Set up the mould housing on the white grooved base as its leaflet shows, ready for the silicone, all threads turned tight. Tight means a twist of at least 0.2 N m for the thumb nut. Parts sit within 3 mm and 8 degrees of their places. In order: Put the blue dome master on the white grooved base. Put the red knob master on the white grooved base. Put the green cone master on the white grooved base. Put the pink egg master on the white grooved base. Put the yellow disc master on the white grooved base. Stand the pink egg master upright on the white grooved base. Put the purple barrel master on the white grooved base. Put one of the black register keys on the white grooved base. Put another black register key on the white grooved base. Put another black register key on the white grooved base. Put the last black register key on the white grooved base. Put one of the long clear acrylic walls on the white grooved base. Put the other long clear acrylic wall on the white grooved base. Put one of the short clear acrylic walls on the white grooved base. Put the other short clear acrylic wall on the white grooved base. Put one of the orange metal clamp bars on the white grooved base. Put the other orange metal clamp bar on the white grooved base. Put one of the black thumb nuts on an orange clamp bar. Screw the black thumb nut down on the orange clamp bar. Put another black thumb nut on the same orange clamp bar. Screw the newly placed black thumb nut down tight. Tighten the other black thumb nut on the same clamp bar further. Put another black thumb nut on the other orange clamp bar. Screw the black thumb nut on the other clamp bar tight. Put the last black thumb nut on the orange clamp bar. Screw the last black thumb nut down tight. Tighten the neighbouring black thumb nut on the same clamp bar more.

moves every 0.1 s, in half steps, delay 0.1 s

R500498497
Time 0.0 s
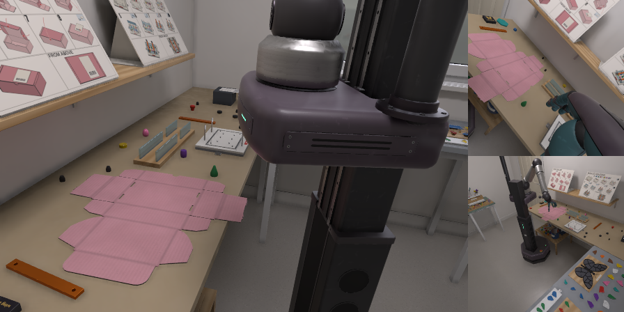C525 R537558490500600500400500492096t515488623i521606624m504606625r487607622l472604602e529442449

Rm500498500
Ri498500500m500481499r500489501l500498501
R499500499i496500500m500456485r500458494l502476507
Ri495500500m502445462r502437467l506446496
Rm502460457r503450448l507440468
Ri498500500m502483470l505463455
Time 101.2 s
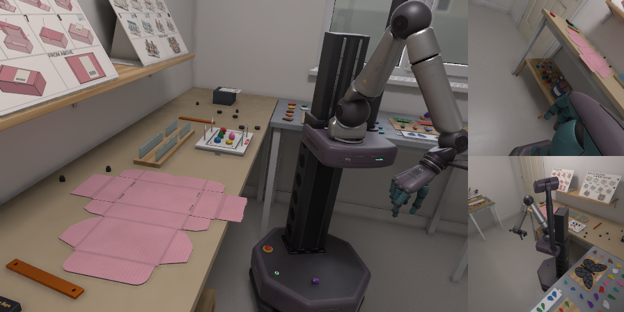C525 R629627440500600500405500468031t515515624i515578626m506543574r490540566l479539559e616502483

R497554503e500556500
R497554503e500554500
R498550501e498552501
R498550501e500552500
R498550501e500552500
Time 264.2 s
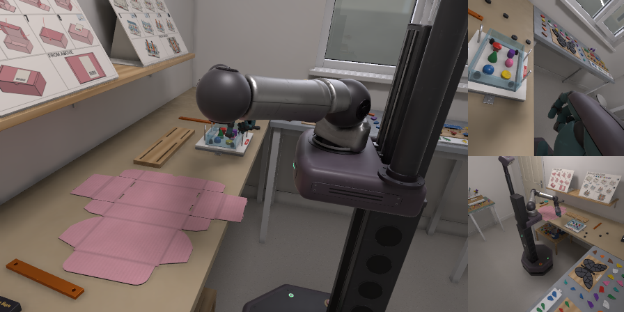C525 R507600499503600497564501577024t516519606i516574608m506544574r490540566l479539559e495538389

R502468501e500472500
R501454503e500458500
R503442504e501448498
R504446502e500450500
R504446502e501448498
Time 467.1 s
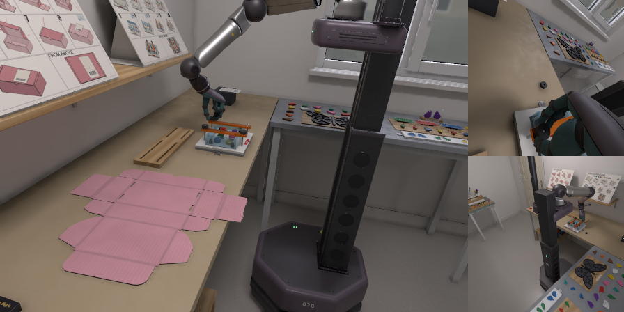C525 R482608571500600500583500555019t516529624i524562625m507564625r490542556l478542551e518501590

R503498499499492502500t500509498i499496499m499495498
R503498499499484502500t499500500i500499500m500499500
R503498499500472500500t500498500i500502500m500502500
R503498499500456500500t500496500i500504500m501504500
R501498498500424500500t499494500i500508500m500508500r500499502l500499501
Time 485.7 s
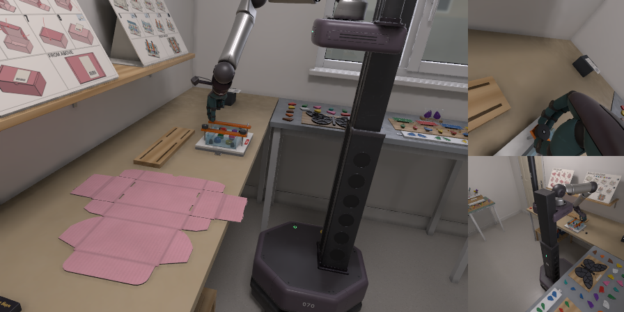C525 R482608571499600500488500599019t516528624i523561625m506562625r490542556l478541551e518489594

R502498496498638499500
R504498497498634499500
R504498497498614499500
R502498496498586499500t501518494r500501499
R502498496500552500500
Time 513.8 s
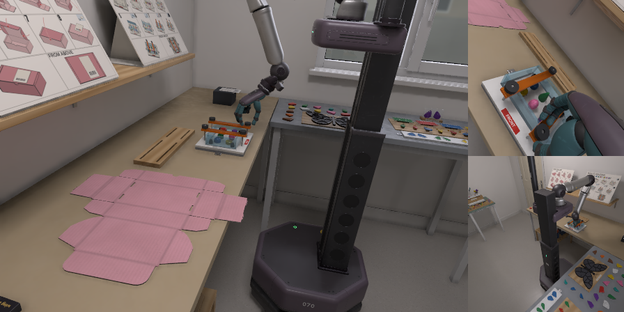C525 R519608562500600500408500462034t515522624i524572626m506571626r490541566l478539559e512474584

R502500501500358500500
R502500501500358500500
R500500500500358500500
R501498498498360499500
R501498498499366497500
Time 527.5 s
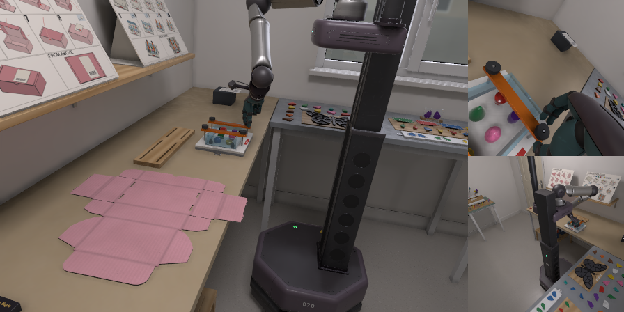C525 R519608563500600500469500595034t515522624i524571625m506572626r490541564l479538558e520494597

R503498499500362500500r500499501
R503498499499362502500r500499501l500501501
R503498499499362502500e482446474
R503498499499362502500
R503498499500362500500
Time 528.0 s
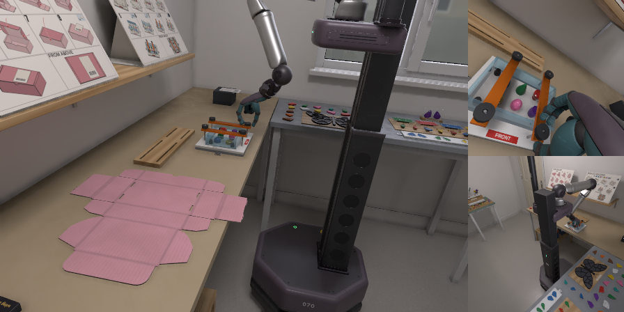C525 R519608562500600500403500526034t515522624i524571625m506572626r490540566l478539560e514482590

R503498499500362500500
R501498498498362499500
R503500499497362501500
R502500501498362499500
R501500503499362502500e480478448
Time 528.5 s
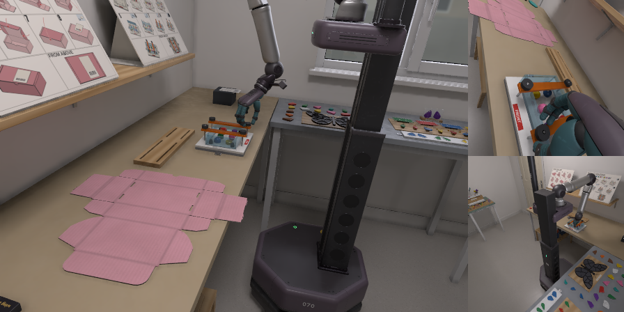C525 R520608562500600500426500433034t515522624i524571625m506572626r490540566l478539560e513473586

R502500501500362500500
R500500500500362500500
R501500498500360500500
R501498498499360497500
R501498498499362497500
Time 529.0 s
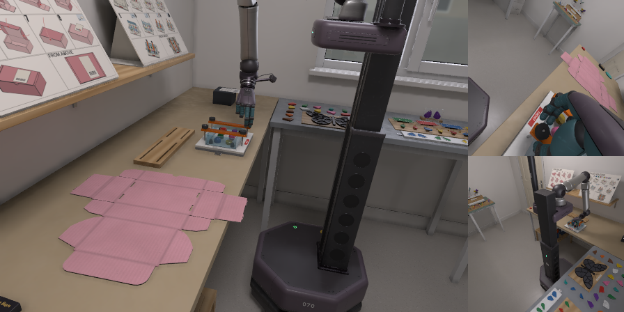C525 R519608563499600500517500401034t515522624i524571625m506572626r490540566l478539560e506472566

R501498498501362498500
R503500499500362500500
R501500498500386500500
R501500498501428498500
hold
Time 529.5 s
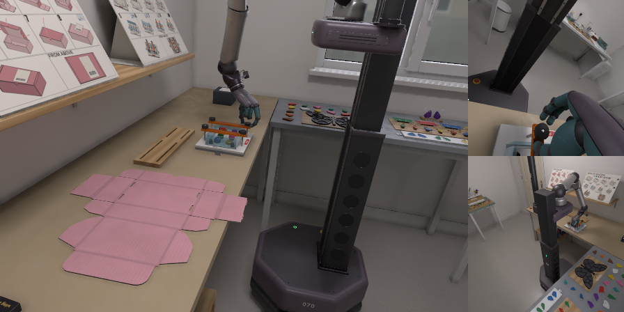C525 R519608562499600500587500450034t515522624i524571625m506572626r490540566l478539560e505476540

hold
hold
hold
Rt500505500i500495500m500494500
R504498502498504499500
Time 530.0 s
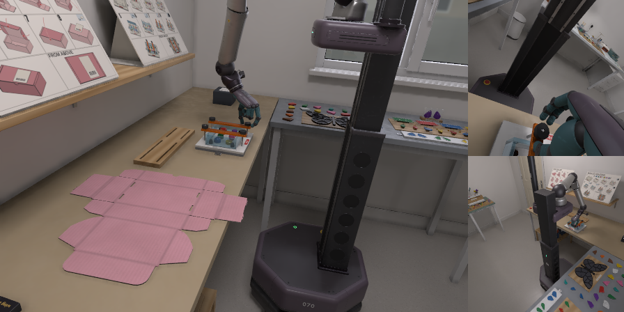C525 R519608562500600500588500453032t515523624i524570625m506570626r490540566l478539560e505476539

R504498502497508501500t500505500i500495500m500494500
R504498502499512502500t500505500i500495500m500494500
R504498502500522500500t501500500i500495500m500494500
R504498502500534500500i500495500m500497500
R504500502500552500500t501509498i499497499m500496498
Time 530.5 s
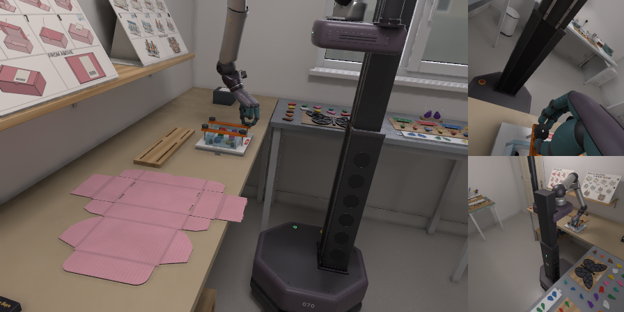C525 R520608562500600500584500446022t514526625i524563626m506563626r490540566l478539560e505476541

R501500503500566500500t502524493i498492497m500491495r500500498l501500498
R502500501500574500500t504535486i497486495m499484492r500500497
R502498501500578500500t505537484i498484494m499482491r500500497l501500497
R503498499499578502500i498483493r500500497
R503498499499578502500r500500497l501500497
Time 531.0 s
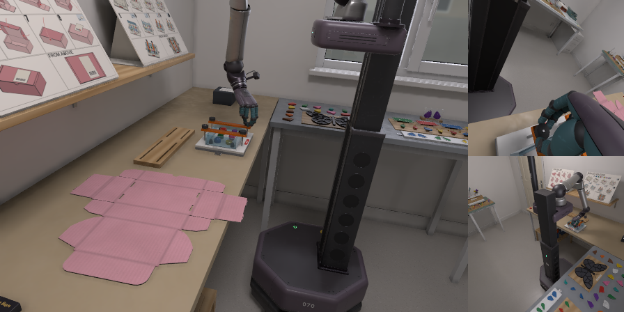C525 R519608562500600500549500413018t514529624i524562625m506562625r490540563l479539557e505475553

R504498502499578502500i496484494r500500497
R504498502500578500500t506536484i496485494r500500497l500500498
R502498501500578500500t507536484r500501497l500500498
R502498501500578500500e520488581
R502498501500578500500i497484494m498481491l500501498
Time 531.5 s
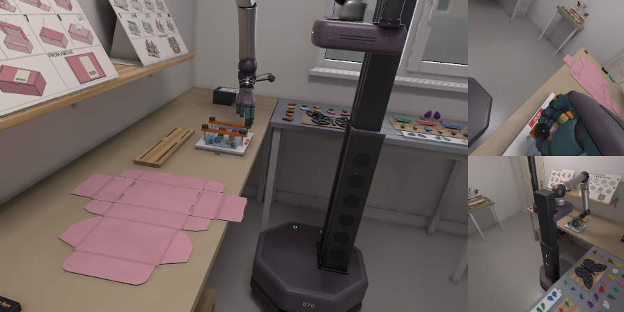C525 R519608562500600500495500400018t513529624i524562625m507562625r490541558l479539553e507472569

R504498502500578500500r499501499
R503498499500576500500
R503498499500576500500
R503498499500578500500r500501499l500501499
R502498501500576500500
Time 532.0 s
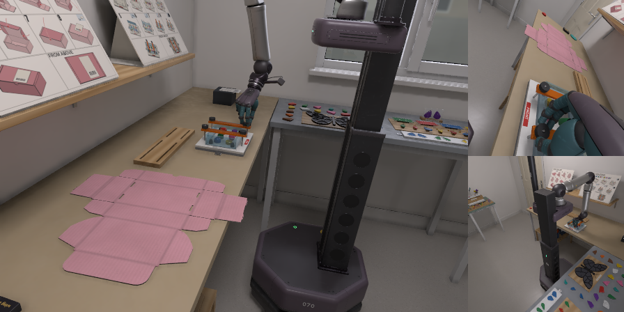C525 R519608562501600500438500421017t514530624i524562625m505562625r490542557l478541552e513471586

R502498501500568500500
R502498501502556501500
R502498501502546501500
R502498501502538501500
R502498501500534500500
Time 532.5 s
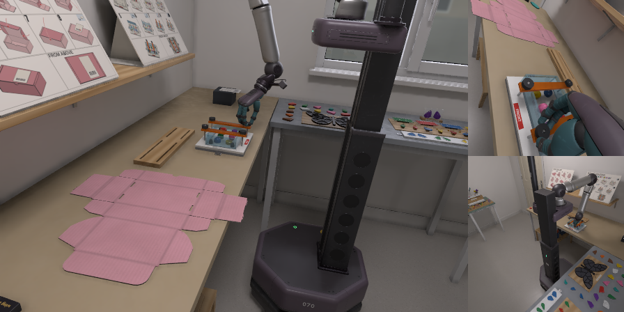C525 R520608562500600500412500452017t512530624i524562625m505562626r490542556l478541551e515474590

R502498501500530500500
R504498502500528500500
R504498502500524500500
R504498502500516500500
Rt511535484i497483493r500501499l500501500
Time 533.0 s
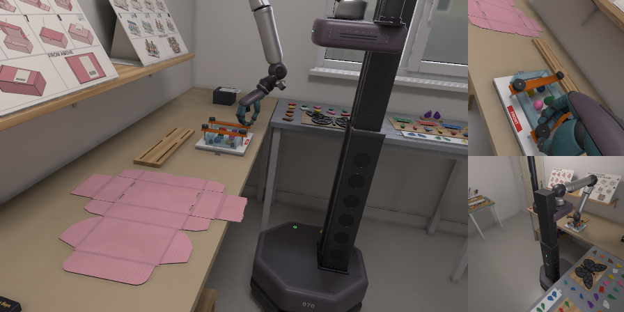C525 R520608562500600499405500469017t510530624i524561625m505563626r490542556l478541551e515476591

R503498504502504501500
hold
R502498501
hold
hold
R502498501500514500500
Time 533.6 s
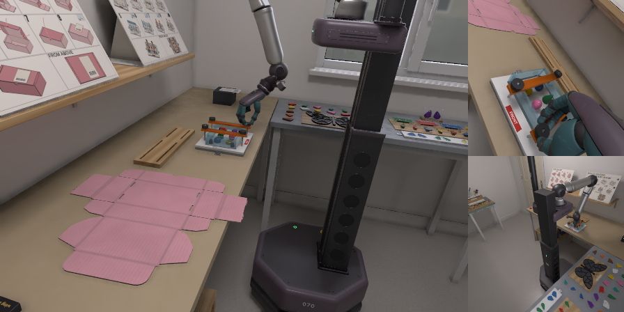C525 R520608563500600500405500470016t512531624i526562625m504562626r490543556l478542551e515476591

R502498501500528500500t512534484i495482492
R502498501500542500500
R500498500500546500500
R502498501500544500500
R502498501500540500500
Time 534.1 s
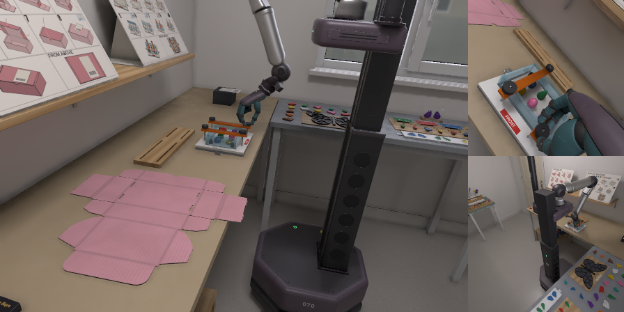C525 R520608562500600500400500494017t512531624i525562625m504562626r490543556l478542551e515479592

R502498501500528500500
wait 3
Rt513535484i496480492
hold
R503498499500508500500
R503498499500518500500
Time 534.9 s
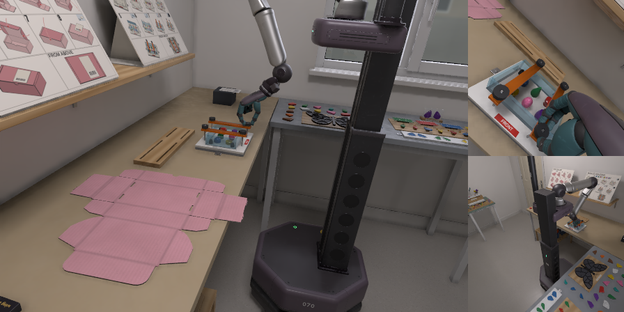C525 R519608563500600500400500506017t512530624i523563625m505561625r490543556l478542551e516480592

R503498499500530500500
R503498499500536500500
R503498499500532500500
hold
Rt516535484
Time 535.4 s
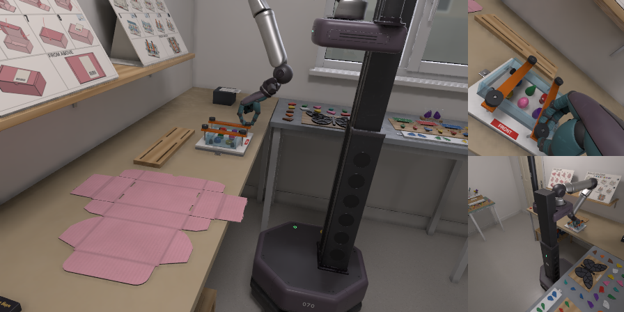C525 R519608563500600500403500523016t511531624i523563625m505561625r490543556l478542551e516482593

hold
hold
R503498499500514500500
R503498499500526500500
R503498499500536500500
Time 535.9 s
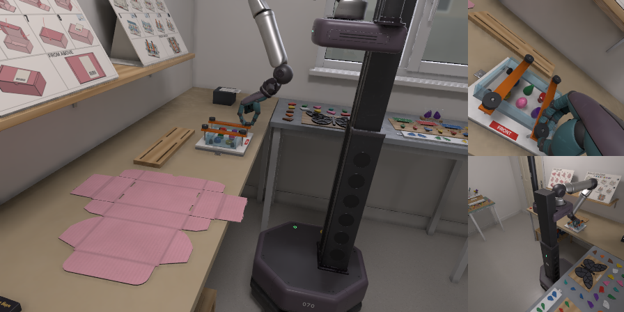C525 R519608563500600500404500529016t511531624i523563625m505561625r490543556l478542551e516483593

R503498499500536500500
R503498499500526500500
hold
Rt518535484i497479492
hold
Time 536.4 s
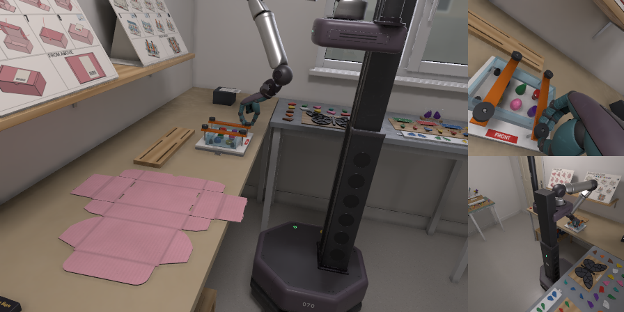C525 R520608563499600500411500545016t510531624i523563625m505561625r490543556l478542551e517485593

hold
Rt510519494i499489496m501491496
Rt499500500i501500500m500499500
Rt500498500i500502500m500502500
Rt500496500i499504500m499504500
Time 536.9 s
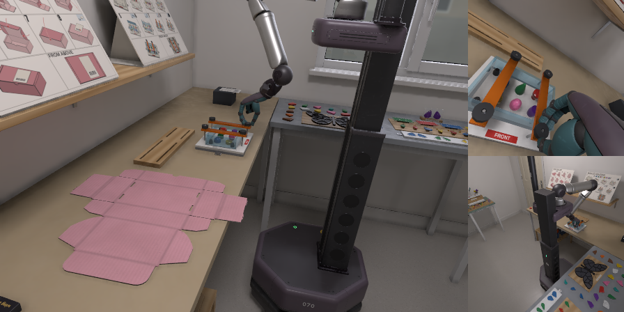C525 R520608563499600500411500546019t509529624i523564625m505562626r490543556l478542551e517485593

R501498498t503491500i499509500m500509499r500499502l500499501
R501498498500502500500t504492500i500509500m501509499r500496503l501498505
Rt504496500i501504500m501505500r500498506l500499503
Ri501499500r500499504l501499505
Rt501501500i501497500r500500503l501499504
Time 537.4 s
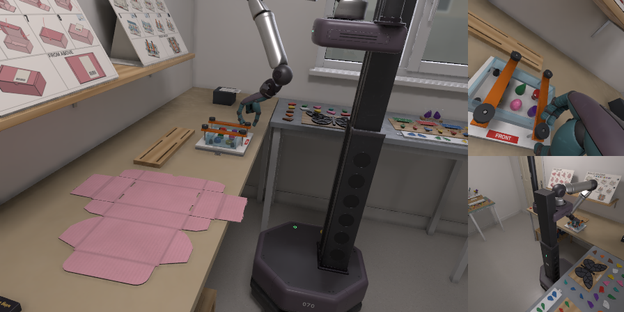C525 R520608562500600500411500546037t513521624i523574625m506572625r490540559l478540554e517485593

R502498501r500500502
R502490501500498500500r500500502l500499502
R502476501500496500500m501500500r500500502
R499464502500488500500r500500502l500500501
R494460503500478500500r500500502
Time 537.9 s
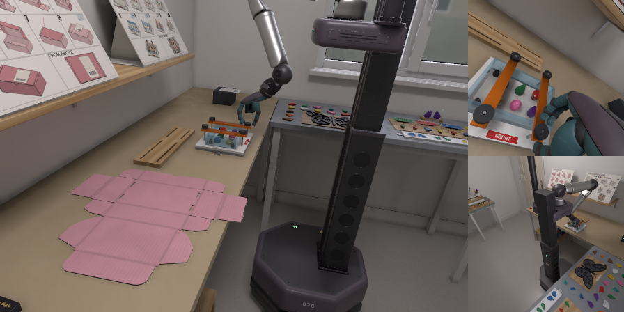C525 R519606562500600500411500545035t514522624i524571625m506572625r490540564l478539559e516482593

R483464507500466500500t501501501r500500502
R471470507500458500500
R463478510500454500500
R458484511500452500500
R455488512500452500500
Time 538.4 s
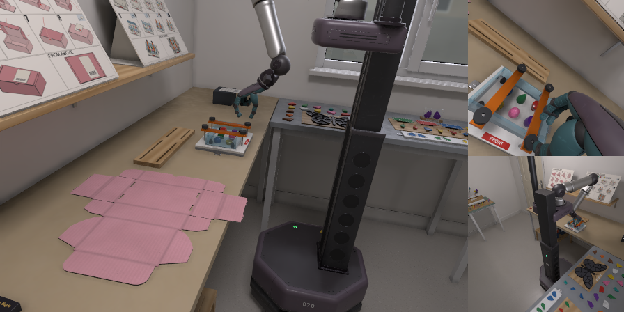C525 R514600564500600500402500521034t515523625i524571625m507572625r490540566l478539559e516470593

R454492514500452500500e513458509
R453494511500452500500e517466516
R453496511500452500500e517472518
R453496511499452502500e518478521
R453498511499452502500
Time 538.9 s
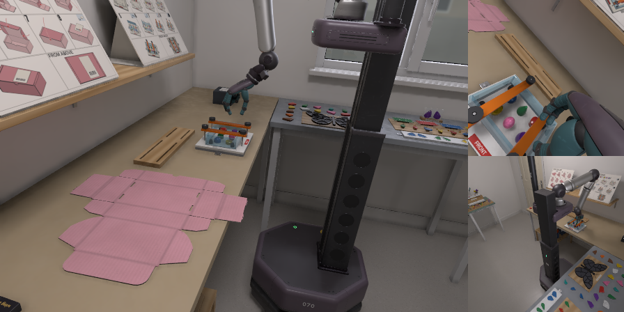C525 R505598566500600500401500490034t515523625i524571625m507572625r490540566l478539559e518463594

R453500511500452500500
R453500511500452500500
R455500512500450500500
R455500512497450501500
R455504512499452502500
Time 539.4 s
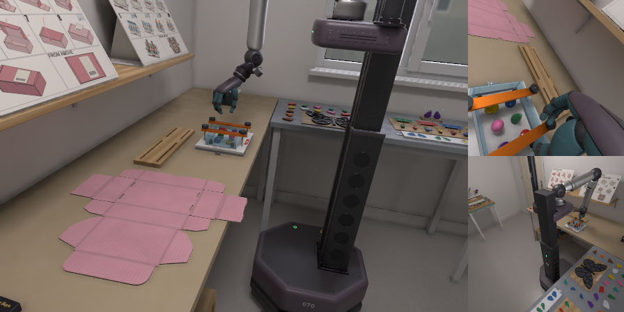C525 R495598568500600500410500456034t515523625i524571625m507572625r490540566l478539559e523461600

R454508514500454500500e517520527
R457512513502454501500e481514481
R461516509502454501500e454512446
R470522505500456500500
R481526501498462499500
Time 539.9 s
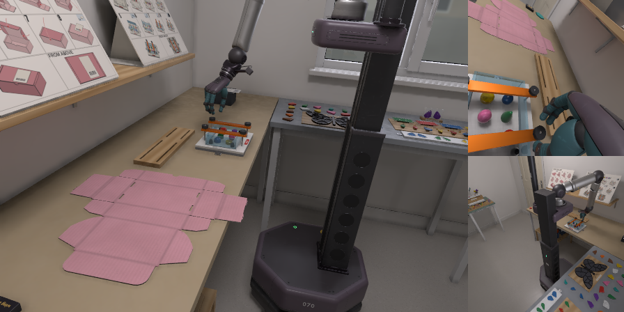C525 R484601571499600500432500426034t515523625i524571625m507572625r490540566l478539559e522465600

R492530502500470500500
R497534501500482500500
R502532501
hold
hold
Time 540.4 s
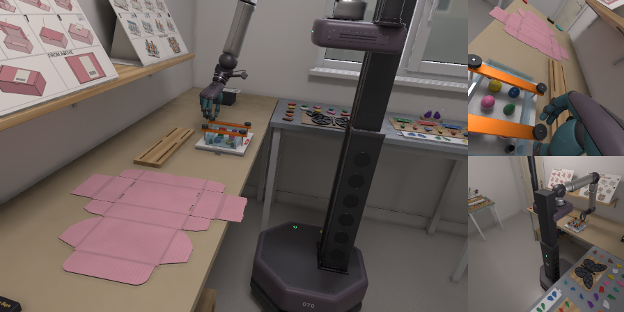C525 R482607571500600500445500416034t515523625i524571625m507572625r490540566l478539559e518470595

hold
hold
R501498498500494500500
R501498498500486500500
R501500498500474500500
R503500499500460500500
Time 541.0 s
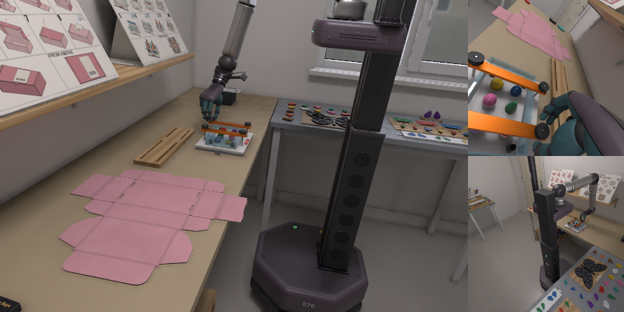C525 R482608571500600500448500415034t515523625i524571625m507572625r490540566l478539559e517472594

R502500501500432500500e472520446
R502498501500406500500
R502498501500386500500
R503498499500378500500
R504500500500376500500
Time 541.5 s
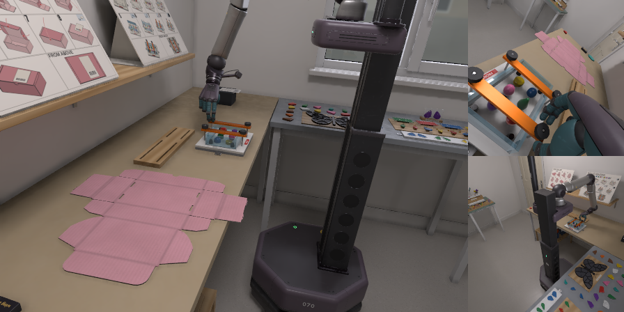C525 R482608571499600500505500400034t515523625i524571625m507572625r490540566l478539559e510478579

R503500499501384498500e474554396
R502498501501418498500
R501498498501456498500
hold
hold
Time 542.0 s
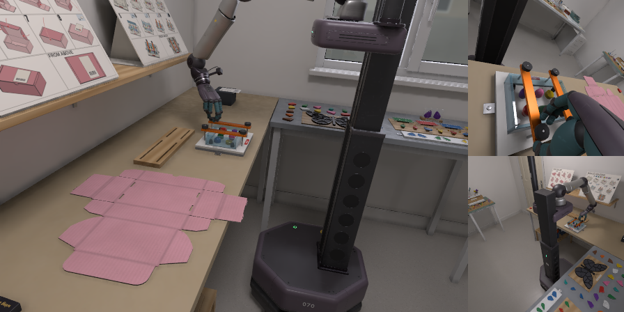C525 R482608571501600500563499422034t515523625i524571625m507572625r490540566l478539559e506485566

hold
hold
Rt500506500i500495500m500495500
R502498501499504502500
R502498501499508502500t500506500i500495500m500495500
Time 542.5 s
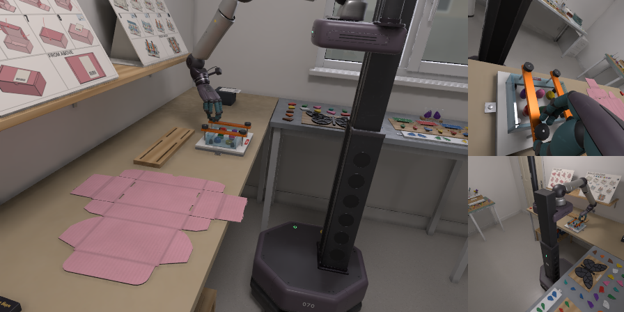C525 R482608571500600500563499422026t515527625i524567625m507568625r490540566l478539559e506485566

R502498501499512502500t500501500i500495500m500495500
R502498501500522500500i500495500m500495500
R502498501500536500500t500500499i500494500m500494500
R502498501502554501500t500509498i499497499m499497499
R502500501500568500500t502523493i498491497m499491496r500501498l500500498
